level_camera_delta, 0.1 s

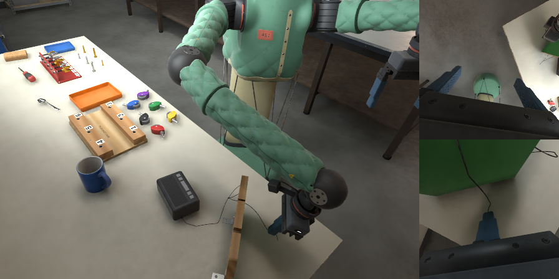R 197 666 402, -36 93 7, 19 0 98, 0. L 467 361 569, 0 100 0, -100 0 -2, 110. Camera 744, 3 66 75, 100 -4 0

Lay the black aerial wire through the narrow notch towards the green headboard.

R500501500500500500530 L500500500
